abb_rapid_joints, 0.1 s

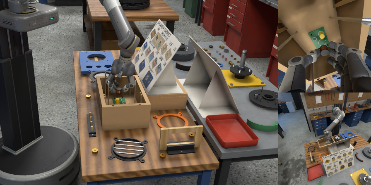R joints -32 80 -55 74 39 89 103, 653 50 900, -24 10 -97, -92 -34 19, 26, tips 0 -25 176, 30 21 177, 0 24 179, -30 21 177. Torso joints 917. Base. Camera 1523 -1221 1694, -45 76 -47, 85 53 5
MoveAbsJ [-32.3,79.8,-54.9,73.6,38.9,89.4,103.2], vmax, fine, tool0;
g_MoveTo 26.4;
Set_thumb [0.0,-25.4,176.2];
Set_index [30.3,20.5,177.3];
Set_middle [0.0,24.2,178.7];
Set_ring [-30.3,20.8,177.4];
Set_torso [916.9];
Set_base [0.0,0.0,0.0];

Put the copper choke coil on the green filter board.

MoveAbsJ [-32.0,81.8,-54.7,73.7,42.5,87.2,106.5], vmax, fine, tool0;
g_MoveTo 11.5;
Set_thumb [0.0,-21.7,174.8];
Set_index [30.3,19.9,177.3];
Set_middle [0.0,18.9,177.4];
Set_ring [-30.3,20.5,177.6];
